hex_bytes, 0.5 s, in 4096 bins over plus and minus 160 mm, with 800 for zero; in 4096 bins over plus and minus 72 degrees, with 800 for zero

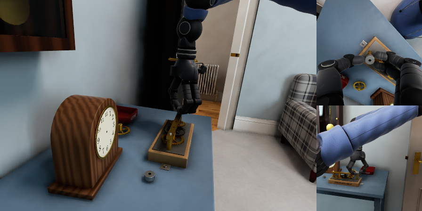R 91 218 615, 0 100 1, 39 1 -92, 23, tips 0 -24 159, 15 22 160, -15 22 160. Base. Camera 299, 2 32 95, 100 -7 0

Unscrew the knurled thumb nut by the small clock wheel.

810810801800807DA2D8B800800800800800800800800800800800800
